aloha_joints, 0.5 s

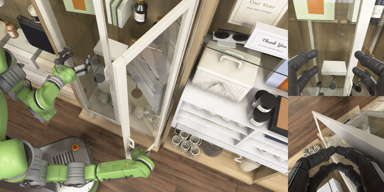R joints 17 -8 59 60 151 145 10, 513 -216 867, 9 44 -89, -28 87 40, 0, tips 19 -7 146, 18 6 146, -18 7 146, -18 -6 146. L joints -59 -15 84 95 33 131 -119, 387 154 1304, 71 68 -19, 70 -72 3, 69, tips 18 43 146, 18 -43 146, -18 -43 146, -18 43 146. Torso joints 676. Camera 385 -517 2237, 18 39 -90, 93 -36 3
[-1.031, -0.269, 1.462, 1.653, 0.576, 2.293, -2.072, 0.55, 0.018, 0.043, 0.146, 0.018, -0.043, 0.146, -0.018, -0.043, 0.146, -0.018, 0.043, 0.146, 0.303, -0.132, 1.024, 1.046, 2.631, 2.530, 0.176, 0.00, 0.019, -0.007, 0.146, 0.018, 0.006, 0.146, -0.018, 0.007, 0.146, -0.018, -0.006, 0.146, 0.676]

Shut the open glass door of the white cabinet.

[-1.034, -0.291, 1.459, 1.673, 0.533, 2.321, -2.090, 0.55, 0.018, 0.043, 0.146, 0.018, -0.043, 0.146, -0.018, -0.043, 0.146, -0.018, 0.043, 0.146, 0.054, -0.434, 0.991, 1.461, 2.772, 2.286, 0.289, 0.00, 0.019, -0.004, 0.144, 0.018, 0.004, 0.144, -0.018, 0.004, 0.144, -0.018, -0.003, 0.144, 0.676]
